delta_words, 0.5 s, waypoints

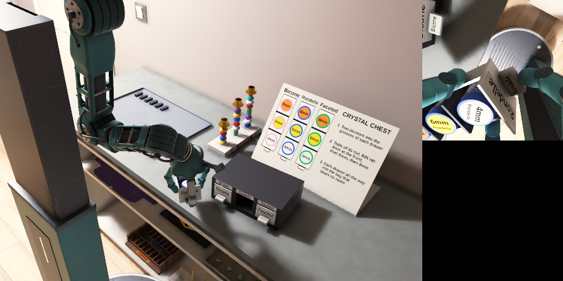R -38 749 819, 4 100 9, -74 9 -67, 63, tips 0 -40 153, 35 20 153, -34 20 154. Base. Camera 1728, 2 57 82, 100 -3 0

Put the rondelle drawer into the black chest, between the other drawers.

R right 36 down 21 near 72 tipaway 4 cw 28 tipleft 1 close 15t500516496i487492497m519489494 B500500500
